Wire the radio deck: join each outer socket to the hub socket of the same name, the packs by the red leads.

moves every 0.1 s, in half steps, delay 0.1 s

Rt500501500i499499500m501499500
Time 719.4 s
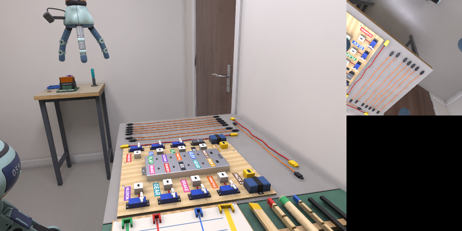C518 R426508444500600500467500594142t500418647i571541647m429541647e343431424

Rt500504500i494497501m506497501
Rt500520505i478487506m522487506
Rt500521505i477487505m523487505
Rt500520504i477487504m523487504
Rt500513501i477487501m523487501
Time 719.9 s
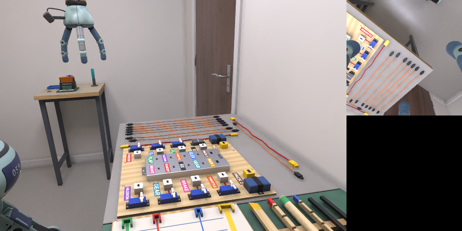C518 R426508444500600500467500594112t500434651i555532651m445532651e343431424

Rt500510500i477487499m523487499
Rt500509499i478487497m522487497
Rt500510498i479488495m521488495
Rt500511496i483490495m517490495
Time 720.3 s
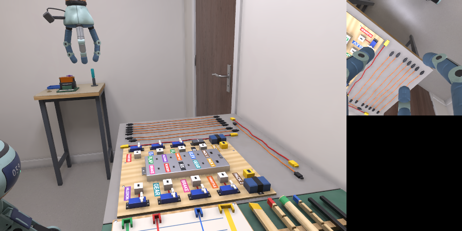C518 R426508444500600500467500594062t500449652i528516651m472516651e343431424

Rt500511496
Rt500507497
hold
hold
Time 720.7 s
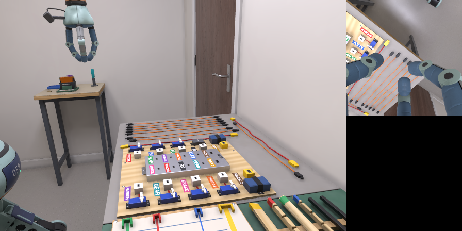C518 R426508444500600500467500594029t500462647i512507647m488507647e343431424

B504501498
B514503493
B528505487
B542507481
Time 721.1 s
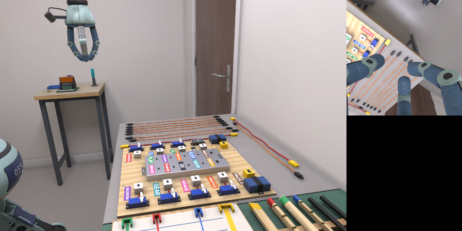C518 R429508444500600500468500595027t500463647i512507647m488507647e345431426

B552508477
B558509473
B560510472
B557510473
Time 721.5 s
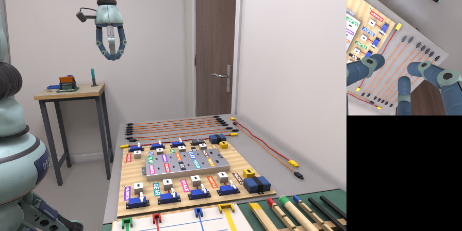C518 R452508449500600500475500597027t500463647i512507647m488507647e365431435

B552509476
B544507479
B533505484
B519503491
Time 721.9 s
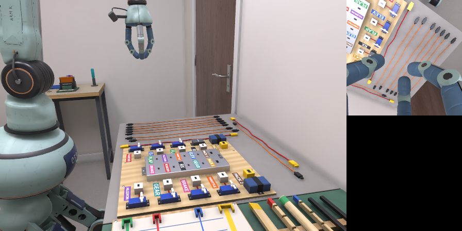C518 R473508452500600500482500598027t500463647i512507647m488507647e386431445

hold
hold
hold
hold
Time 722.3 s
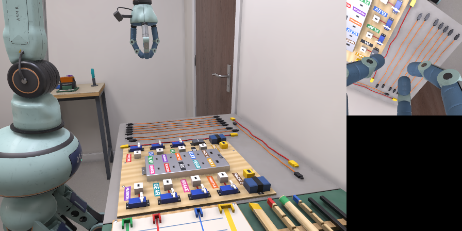C518 R475508452500600500483500599027t500463647i512507647m488507647e391431446

hold
hold
hold
R493522501500520500500
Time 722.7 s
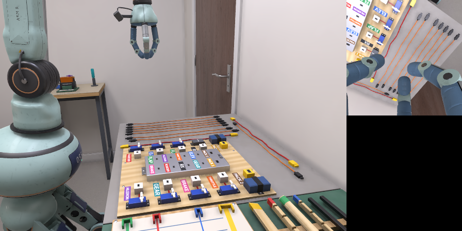C518 R475508452500600500483500599027t500463647i512507647m488507647e390431446

R488548504500542500500
R483568504500560500500
R479580504499572502500
R476588506499578502500
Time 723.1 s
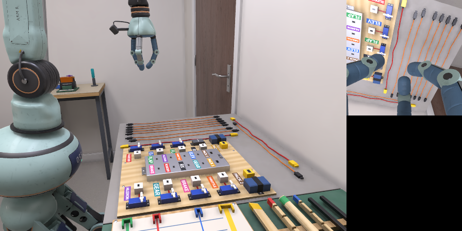C518 R473519453500600500517500599027t500463647i512507647m488507647e390431446

R479590504500576500500
R481592503500560500500
R486596503500546500500
R490600503500536500500
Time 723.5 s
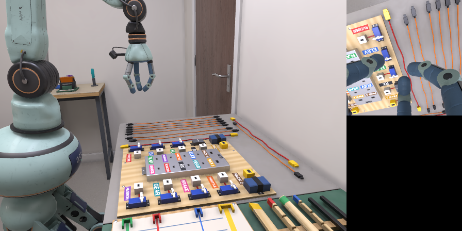C518 R468540454499600500563501578027t500463647i512507647m488507647e395432447

R490600503500532500500
R488596504500540500500
R483590504500554500500
R480574503497566501500
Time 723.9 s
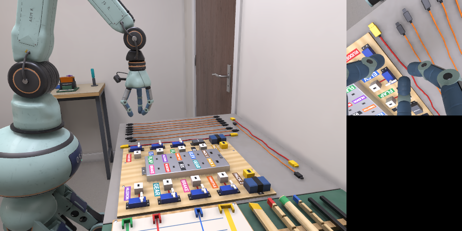C518 R466561454498600500583502556027t500463647i512507647m488507647e408434448

R479558504497572501500
R483548504500560500500
R488542502500540500500
R494524500500520500500
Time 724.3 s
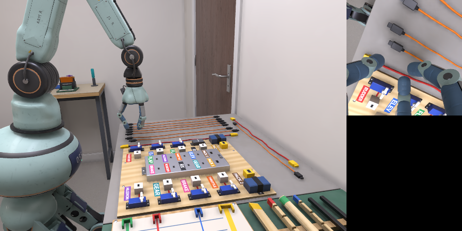C518 R462574455497600500599503513027t500463647i512507647m488507647e418438449

R497508501
hold
hold
R500518506499492497500
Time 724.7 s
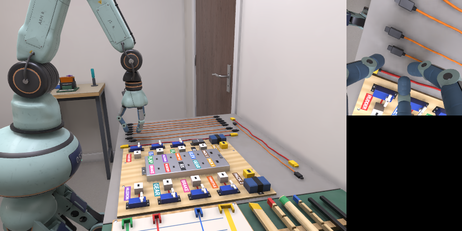C518 R462576455497600500600503507027t500463647i512507647m488507647e420439450

R499534513500484496500
R499538513501486496500
R501532507501492498500
R501526503
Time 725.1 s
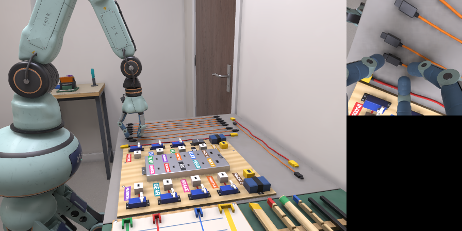C518 R462583457500600500599500516027t500463647i512507647m488507647e425441451

R500520500
hold
R500504500
hold
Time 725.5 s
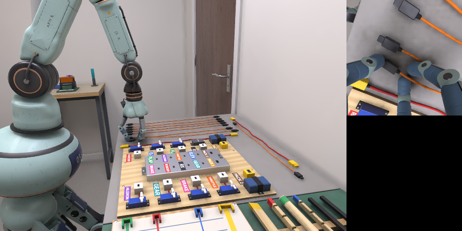C518 R462586457500600500599500517027t500462647i512507647m488507647e430444452

hold
Rt500501499
hold
Rt500502499
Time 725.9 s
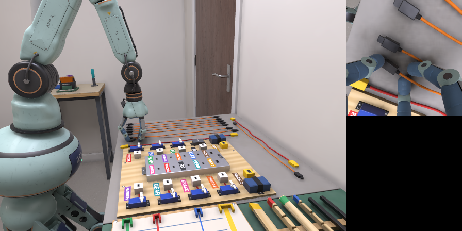C518 R462586457500600500599500517027t500462646i512507647m488507647e430444452

R500502500
hold
Rt500501501
Rt500500501
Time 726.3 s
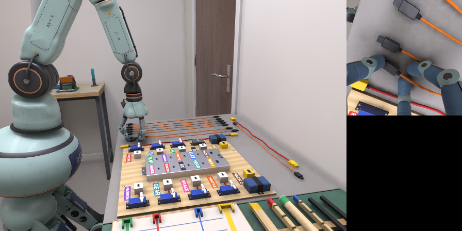C518 R462587457500600500599500517026t500463646i512507647m488507647e430444452

Rt500500502
Rt500499501
hold
Rt500499500i495497500m505497500
Rt500499499
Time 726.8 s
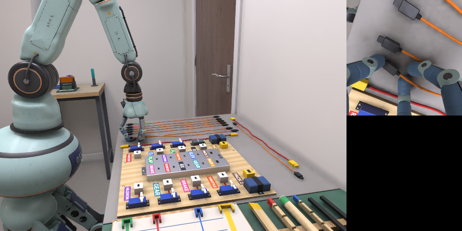C518 R462586457500600500599500517027t500463647i512507647m488507647e430444452

Rt500499498
hold
Rt500499498
Rt500500501
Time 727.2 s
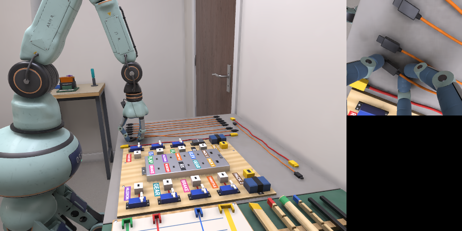C518 R462587457500600500599500517021t500462646i507504647m492504647e430444452

hold
Rm502499499
hold
Rt500501500m501500500
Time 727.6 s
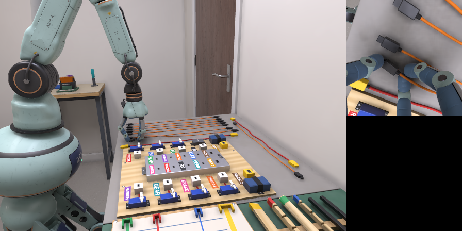C518 R462587457500600500599500517021t500462646i507504647m493504647e430444452

Rt500502500
Rt500503500
hold
hold
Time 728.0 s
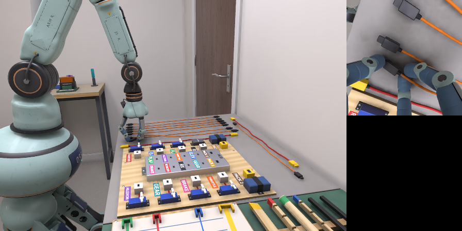C518 R462586457500600500599500517019t500464647i507504647m493504647e430444452

R502490501499498508500
R506478502495494522500t500499499
R509472504490492541500t500498500
R510470502487490555500
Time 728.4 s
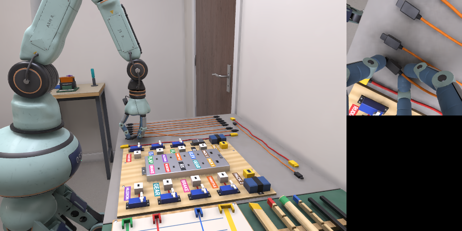C518 R462583458488599497597512519019t500464646i508504647m493504647e430444452

R510476502488490556500t500498501
R508482501492494546500
R504490500496496526500
hold
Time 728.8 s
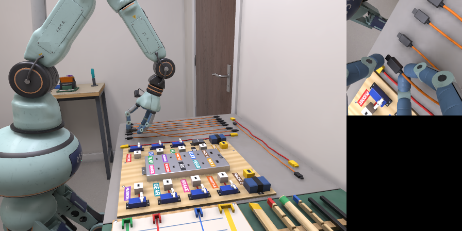C518 R463578458455588488586547523020t500462647i507504647m493504647e441451455

R498500499499500502500
hold
hold
hold
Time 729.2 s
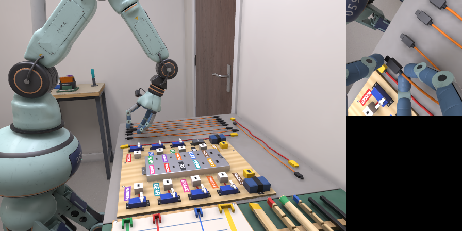C518 R463577458453587488584549523021t500462647i507504647m493504647e443453456

hold
hold
R500500500499500502500
R502502501497504514500
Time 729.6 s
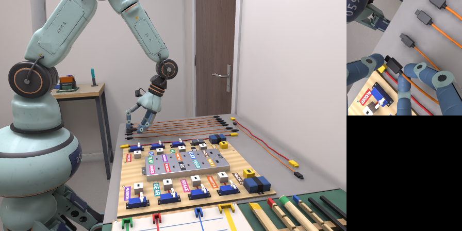C518 R463578458453587488584549523021t500462647i507504647m493504647e443453456

R504502501494510526500
R504504500495512528500
R504504500496510526500
R501502498496504516500
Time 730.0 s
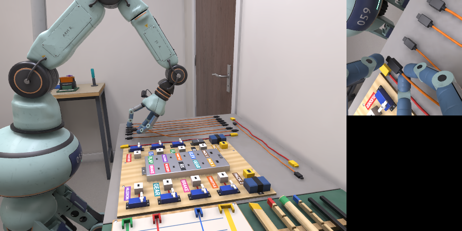C518 R463578458438578488576563515021t500462647i507504647m493504647e449459456

R500500500498502506500
hold
hold
hold
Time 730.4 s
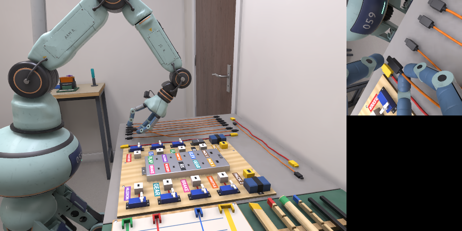C518 R463578458434574488573567513021t500462647i507504647m493504647e453463456

Rt500513500
Rt500514504
Rt500514503
Rt500517500
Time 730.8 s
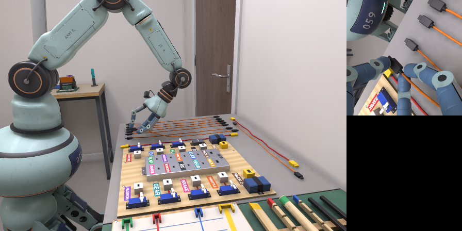C518 R463578458434574488573567513013t500473649i507504647m493504647e453463456

Rt500518497
hold
Rt500514495
Rt500514493i498498498m500499499
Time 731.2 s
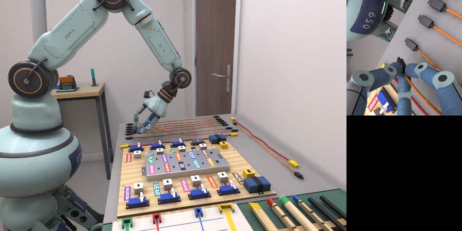C518 R463578458434574488573567513003t500489648i508506648m493505647e453463456

Rt500514492i496496497
Rt500508495i495494496
Rt500500499i494491495
Rt500498501i493489495
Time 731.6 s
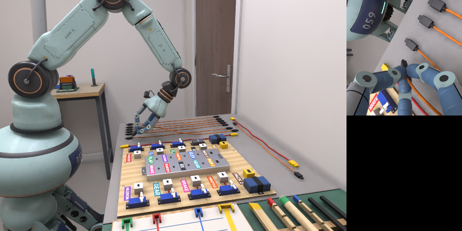C518 R463578458434574488573567513000t500496645i508507647m492506647e453463456

Rt500496502i492487494m501498500
Rt500495502i491488493
Rt500495502i490489492
Ri489492492
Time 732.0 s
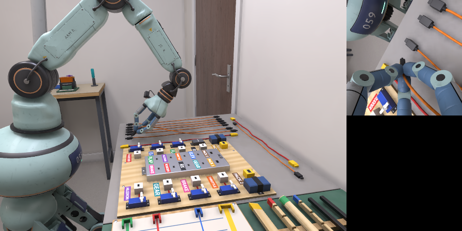C518 R463578458434574488573567513002t500490647i508501647m493504647e453463456

Rt500500501i493499496
Rt500503500i495504498
Rt500506499i494507498
Rt500508498i493509497
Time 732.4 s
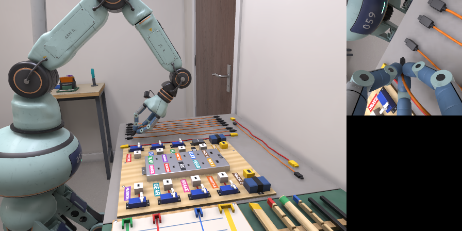C518 R463578458434574488573567513001t500490648i508502647m493504647e453463456

Rt500508497i493508497
Rt500506495i497502498
Rt500501498i501496501
Rt500498500i503494501
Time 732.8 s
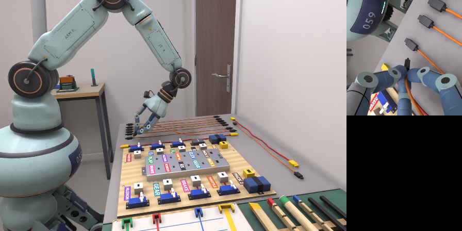C518 R463578458434574488573567513002t500495646i504511645m492506648e453463456

Rt500497501
Rt500497501i502495500
R498500499500500494500
R498498499503498475500
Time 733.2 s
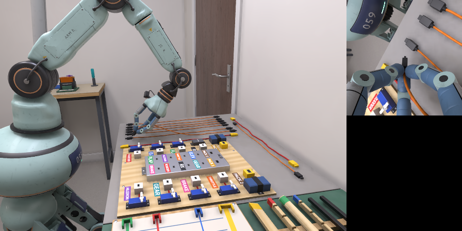C518 R463578458435575488574567513002t500490647i507506647m492504647e453463456

R496494499505498457500t500501499
R493492497505498439500t500502499
R493494495506498431500
R493496495505498433500
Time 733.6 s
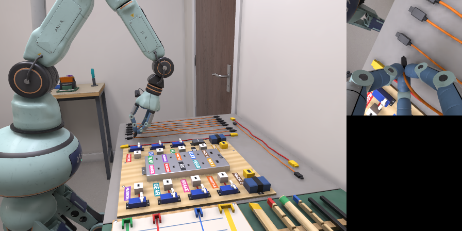C518 R463578457465593491592536516002t500490647i508505647m493504647e440451454

R495500496506498442500t500504499
R500510500504498463500t500505499
R503520503503500482500t500506498
R505518504503500488500t500506498
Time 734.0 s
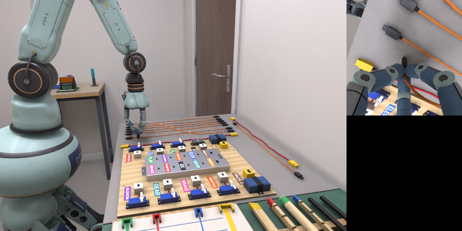C518 R463579457499600494598502518001t500492647i508505647m493504647e424440452

R506510502503500488500t500502499
R502506501501500492500t500500499i499496500
Ri499494499
R500500500t500499498i498492499
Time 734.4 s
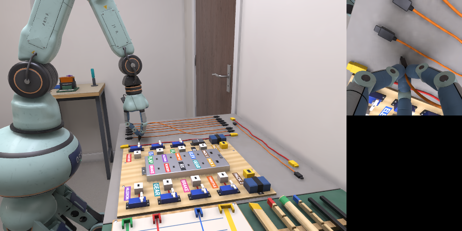C518 R464581457506600495598495518002t500492647i508506647m493505647e424440452

R500492500i498491498
R500482500i498494499
R500478500t500505498i498499499
R500486500t500509498i498502499
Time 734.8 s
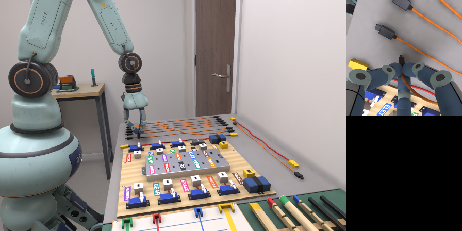C518 R464578457506600495598495518003t500488647i508501647m493504647e421439452

Rt500512498i497504499
Rt500514497i498502499
Rt500510497i499499499
Rt500504498i499495499
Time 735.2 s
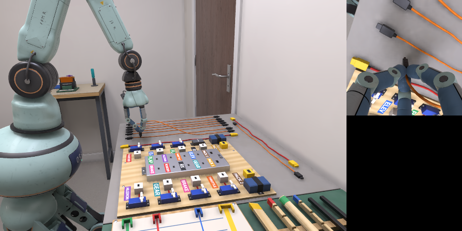C518 R464577457506600495598495518000t500495647i507508647m493505647e420439452

Rt500498498i498490497
R502492494t500497499i498486496
R510468485500506500500i497485495
R521446470502512501500t500500499i496486494
